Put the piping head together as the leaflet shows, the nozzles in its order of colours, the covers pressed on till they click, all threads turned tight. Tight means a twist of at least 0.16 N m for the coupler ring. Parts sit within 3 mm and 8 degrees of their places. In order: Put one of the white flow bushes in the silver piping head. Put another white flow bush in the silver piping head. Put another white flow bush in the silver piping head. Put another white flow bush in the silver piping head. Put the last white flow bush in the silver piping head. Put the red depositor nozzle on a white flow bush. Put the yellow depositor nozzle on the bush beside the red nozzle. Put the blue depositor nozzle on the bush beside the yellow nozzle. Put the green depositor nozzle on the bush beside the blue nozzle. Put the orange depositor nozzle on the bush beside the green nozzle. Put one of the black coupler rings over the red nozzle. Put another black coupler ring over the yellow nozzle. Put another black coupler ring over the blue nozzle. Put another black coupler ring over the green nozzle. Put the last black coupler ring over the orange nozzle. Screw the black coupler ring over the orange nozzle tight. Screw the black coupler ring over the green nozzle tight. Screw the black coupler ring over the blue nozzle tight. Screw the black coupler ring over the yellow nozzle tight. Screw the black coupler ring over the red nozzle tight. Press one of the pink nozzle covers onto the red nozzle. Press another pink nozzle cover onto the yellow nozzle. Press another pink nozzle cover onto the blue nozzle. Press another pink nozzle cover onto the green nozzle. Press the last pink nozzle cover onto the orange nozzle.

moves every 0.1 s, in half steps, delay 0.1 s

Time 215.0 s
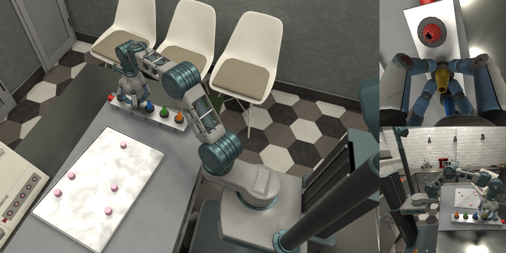C553 R452728462500600500600500508035t500473657i527500657m500526657r473500657e502649412

hold
hold
hold
R500490500500478500500t500501500i497500499m500497499r503500499
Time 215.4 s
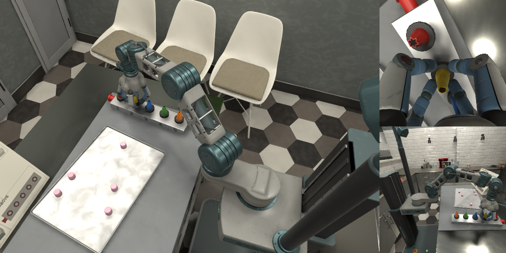C553 R452728462500600500600500492035t500473657i527500657m500526657r473500657e501649411

R500482500500454500500t500499500i499500500m500499500r499500500
R500486500500424500500t500498500i502500500m500503500r498500500
R500496500500400500500t500491501i510500501m500511501r489500501
R500500500500390500500i510500501r490500500
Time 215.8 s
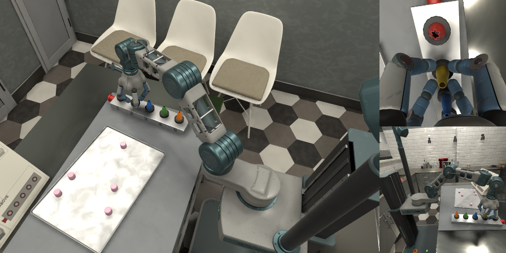C553 R452726462500600500594500535037t500471657i527500657m500527657r472500657e502648412

R500500500500388500500r493500500
R500500500500386500500t500498500i504500500
R500500500500386500500t500499500
R500500500500388500500m500501500
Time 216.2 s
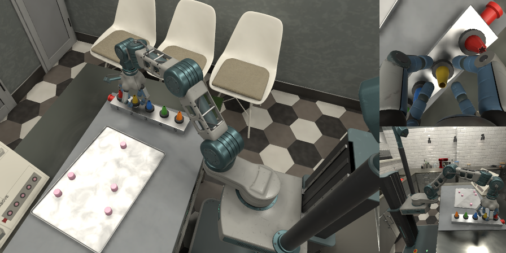C553 R452726462500600500535500593053t500464657i536500657m500536658r464500658e503647413

R500500500500388500500
R500500500500388500500
R502500499500388500500
R500500500500388500500
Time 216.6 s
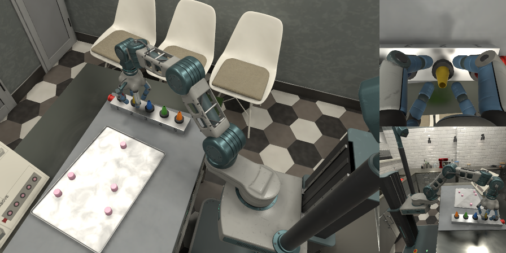C553 R452726462500600500453500588054t500464657i536500657m500536658r464500658e505646415

R500500500500388500500
R500500500500388500500
R500498500500388500500
R500500500499386498500
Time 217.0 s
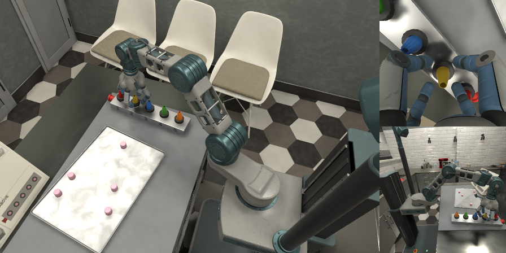C553 R452726462500600500403500523054t500464657i536500657m500536658r464500658e506646417

R500500500499386498500
R500500500500388500500
R500500500500388500500
R500500500500388500500
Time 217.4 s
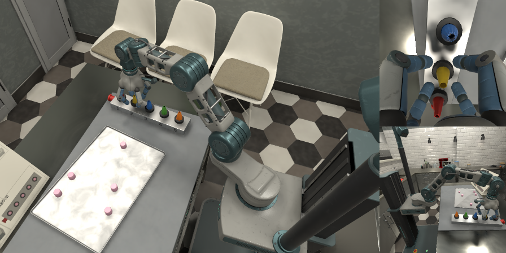C553 R452726462500600500419500442054t500464657i536500657m500536658r464500658e508646419

R500502500500388500500
R502508499500388500500
R500514500500390500500
R500510500500394500500
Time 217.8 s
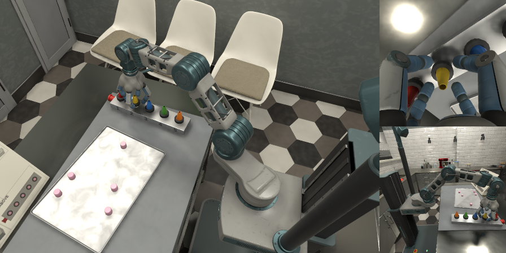C553 R452727462501600500490500401054t500464657i536500657m500536658r464500658e509647421

R500502500501406502500t500505500i495500500m500494500r506500500
R500500500501444502500
R500502500t500505500i495500500m500494500
R498502501500504500500t500505500i495500500m500494500r506500500
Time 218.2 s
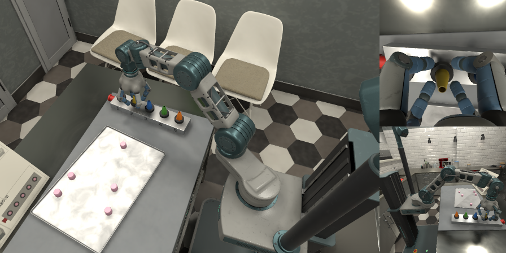C553 R452728462500600500543500410045t500468658i533500657m500532658r468500658e510648422

R500500500500514500500t500505500i495500500m500494500r505500500
R500500500500530500500t500505500i495500500m500494500r502500500
R500500500500548500500t500500499i495500500m500500499r500500499
R500500500500576500500t500503499i497500499m500495498r506500498
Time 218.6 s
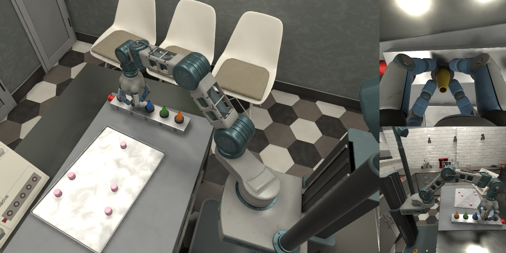C553 R452728462500600500528500404038t500472658i528500658m500528659r471500658e510648422

R500500500500600500500t500506498i494500497m500490496r511500496
R500500500500610500500t500506498r510500497
R500500500500612500500
R502500499500612500500m500492497r508500497
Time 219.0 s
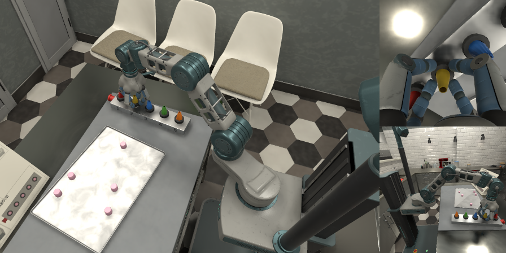C553 R452728462500600500456500410036t500473657i528500657m500527658r472500658e508647420

R502500499500612500500
R500500500498612501500
R500500500498610501500
R500500500500610500500
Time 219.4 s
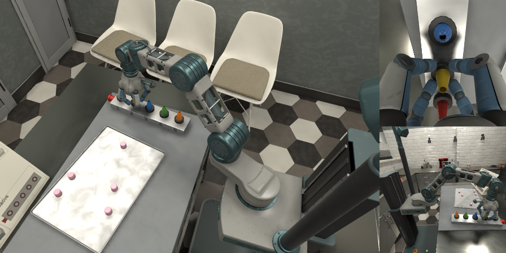C553 R452728462500600500404500473036t500473657i527500657m500527658r472500658e507646418

R500500500499612498500
R502500499500612500500
R502500499500612500500
R502500499500612500500
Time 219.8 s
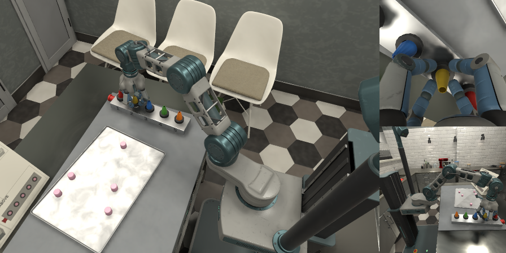C553 R452728462500600500416500554036t500473657i528500657m500528658r472500657e505646416

R500500500500612500500
R500500500500612500500
R500500500500612500500
R502500499500610500500
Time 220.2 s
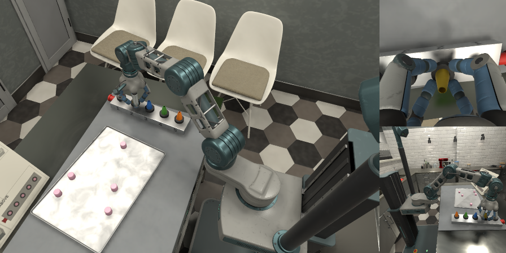C553 R452728462500600500485500599036t500473657i528500657m500528658r473500657e504647414

R502500499500610500500
R500500500500612500500
R500500500500612500500
R500500500500612500500
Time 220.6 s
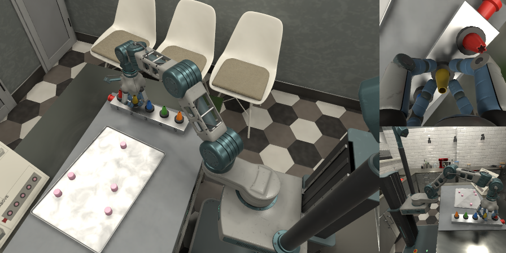C553 R452729462500600500563500577036t500473657i528500657m500528658r473500657e502648413

R502500499500610500500
R502500499500604500500
R500500500500592500500
R500500500500556500500i493501498m500491497r507501498
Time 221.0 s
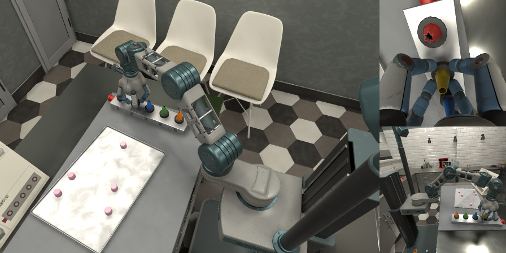C553 R452729462500600500600500509036t500473657i528500657m500527658r473500657e501649412

R502500499500520500500
hold
hold
R500490500502478499500t500503499i495501498m500494498r505501498
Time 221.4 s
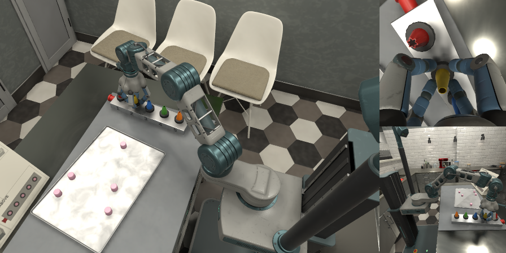C553 R452729462500600500600500492036t500472657i528500657m500527658r473500658e501649411

R500482500500452500500t500501499i498500499m500498499r502500499
R500484500500424500500t500498500i502500500m500502500r498500500
R501494502500400500500t500491501i510500501m500512501r489500501
R500500500500390500500t500491501i511500501m500512501r489500501
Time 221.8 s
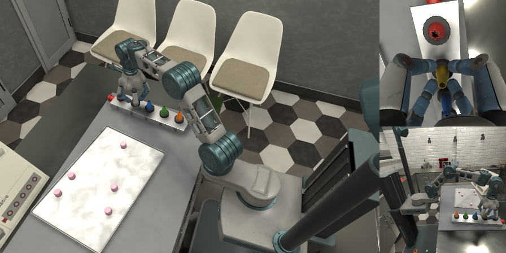C553 R452726462500600500594500535035t500472657i527500657m500526657r473500657e502648411

R500500500500388500500
R500498500500386500500t500497500
R500500500500386500500
R500500500500388500500
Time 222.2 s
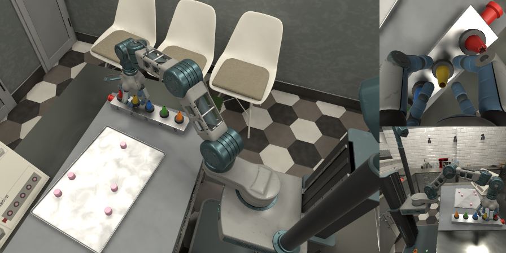C553 R452726462500600500536500593053t500464657i536500657m500536658r464500658e503647413

R500500500500388500500
R500500500500388500500
R500500500500388500500
R500500500500388500500
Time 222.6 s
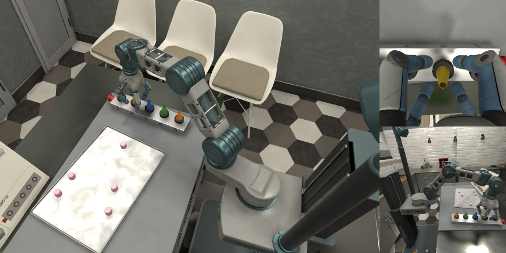C553 R452726462500600500453500589054t500464657i537500657m500537658r464500658e504646414

R500500500499388498500
R500500500499388498500
R500500500500388500500
R500498500500388500500
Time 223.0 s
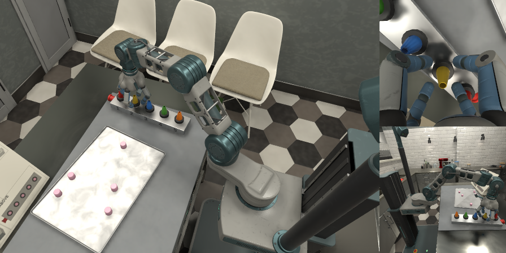C553 R452726462500600500403500523054t500464657i537500657m500537658r464500658e506646416

R500498500500388500500
R500500500500386500500
R500500500500386500500
R500500500500388500500
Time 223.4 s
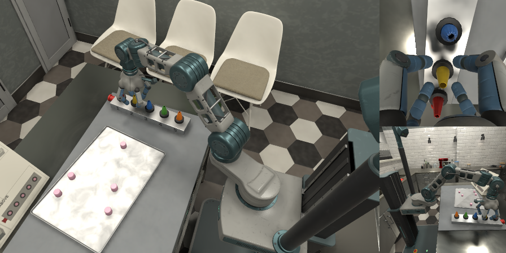C553 R452726462500600500419500442054t500464657i537500657m500537658r464500658e508646418

R500502500500388500500
R500510500500388500500
R500516500500390500500e509510516
R500512500500396500500
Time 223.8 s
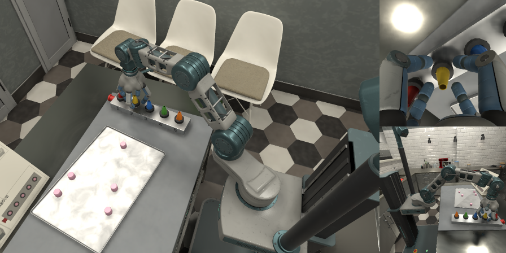C553 R452727462500600500479500402054t500464657i537500657m500537658r464500658e509647420

R501504502500408500500t500505500i495500500m500494500r506500500
R500500500500444500500
R499502498t500505500i495500500m500494500r506500500
R501502502500504500500t500505500i495500500m500494500r506500500
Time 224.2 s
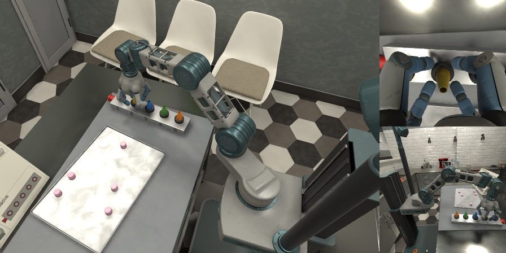C553 R452728462501600500543500410045t500468657i533500657m500532658r468500658e510648422

R502502499500514500500t500505500i495500500m500494500r506500500
R502500499500528500500t500505500i495500500m500494500r503500500
R500500500500548500500t500500499i495500500m500500499r500500499
R500500500500576500500t500500499i495500500r500500499
